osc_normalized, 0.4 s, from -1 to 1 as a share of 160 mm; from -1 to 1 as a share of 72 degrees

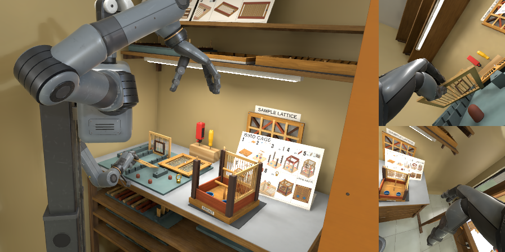R 301 -241 1441, 0 0 -100, 100 0 0, 96, tips 17 -13 122, 29 106 123, 6 107 125, -18 107 121. L 167 432 928, 44 81 -39, -32 -27 -91, 1, tips 16 -39 123, 24 -56 126, 6 -57 124, -13 -42 56. Camera 94 -1092 1588, 22 93 -29, 98 -21 6

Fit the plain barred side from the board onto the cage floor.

[0.000, 0.000, 0.000, 0.000, 0.000, 0.000, -1.00, 0.000, 0.000, 0.000, 0.000, 0.000, 0.000, 0.000, 0.000, 0.000, 0.000, 0.000, 0.000, 0.024, 0.028, 0.071, -0.054, 0.032, 0.002, 1.00, 0.001, 0.006, 0.007, 0.000, 0.000, 0.000, 0.000, 0.004, -0.007, -0.001, -0.006, 0.001]
